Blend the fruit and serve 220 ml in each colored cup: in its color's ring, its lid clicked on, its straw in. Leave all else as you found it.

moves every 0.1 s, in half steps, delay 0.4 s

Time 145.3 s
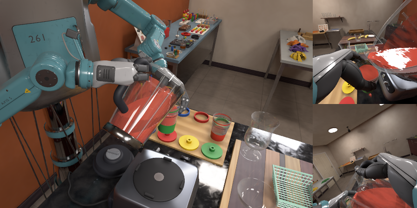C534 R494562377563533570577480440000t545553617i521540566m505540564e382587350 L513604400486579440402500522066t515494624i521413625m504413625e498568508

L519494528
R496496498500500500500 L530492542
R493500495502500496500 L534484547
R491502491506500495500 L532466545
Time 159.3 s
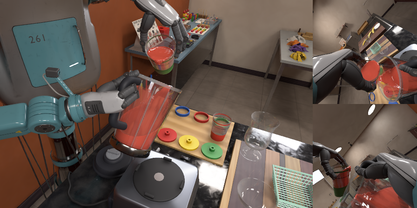C534 R489566369565494576574482435000t545553617i521540566m505540564e369581338 L503549386503599516402500521067t515494624i521412625m504413625e504499452

hold
hold
hold
hold
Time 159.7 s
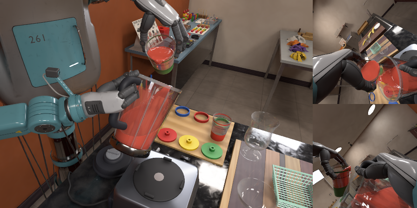C534 R489566369565494576574482435000t545553617i521540566m505540564e369581338 L503549386503599516402500521067t515494624i521412625m504413625e504499452

hold
hold
hold
hold
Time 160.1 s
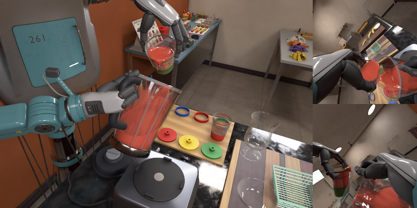C534 R489566369565494576574482435000t545553617i521540566m505540564e369581338 L503549386503599516402500521067t515494624i521412625m504413625e504499452

hold
L498498502504500498500e494490497
L498498500508500497500e489484491
L496496500508500499500e487484489
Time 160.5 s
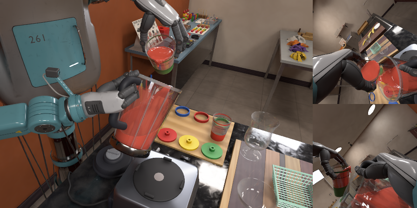C534 R489566369565494576574482435000t545553617i521540566m505540564e369581338 L503549386503599516402500521067t515494624i521412625m504413625e504499452

L498496500506500499500e487484491
L498498500506500497500e489486493
Le489486493
hold
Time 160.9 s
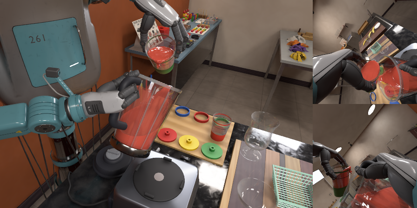C534 R489566369565494576574482435000t545553617i521540566m505540564e369580338 L503550386504598519402500522067t515494624i521412625m504413625e503498451

L498496502502500500500
L498496502
hold
hold
